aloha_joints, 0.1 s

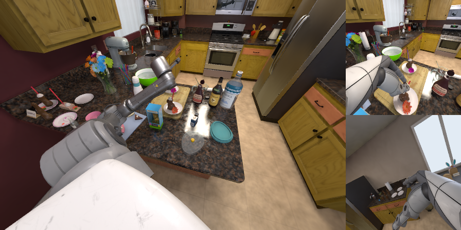R joints 15 100 47 132 -112 100 -52, 443 -394 667, 89 20 -42, 27 -95 13, 104, tips 9 -10 133, 25 112 135, 7 113 135, -11 113 131. L joints 15 54 0 122 20 -98 104, 605 519 319, 54 -16 -83, -28 -96 0, 0, tips 17 -39 135, 17 -63 136, 7 -48 74, -11 -44 66. Torso joints 915. Base. Head 43 45. Camera 113 56 700, 51 48 -71, 69 -73 0
[0.269, 0.939, 0.000, 2.129, 0.357, -1.709, 1.810, 0.00, 0.017, -0.039, 0.135, 0.017, -0.063, 0.136, 0.007, -0.048, 0.074, -0.011, -0.044, 0.066, 0.258, 1.740, 0.828, 2.307, -1.959, 1.748, -0.904, 1.00, 0.009, -0.010, 0.133, 0.025, 0.112, 0.135, 0.007, 0.113, 0.135, -0.011, 0.113, 0.131, 0.915, 0.000, 0.000, 0.000, 0.757, 0.792]

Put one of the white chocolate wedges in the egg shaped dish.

[0.386, 0.871, -0.156, 2.088, 0.255, -1.775, 1.893, 0.00, 0.017, -0.045, 0.133, 0.018, -0.057, 0.134, 0.007, -0.047, 0.074, -0.011, -0.044, 0.066, 0.259, 1.739, 0.830, 2.305, -1.958, 1.749, -0.907, 1.00, 0.009, -0.010, 0.133, 0.025, 0.112, 0.135, 0.007, 0.113, 0.135, -0.011, 0.113, 0.131, 0.914, 0.000, 0.000, -0.001, 0.756, 0.792]
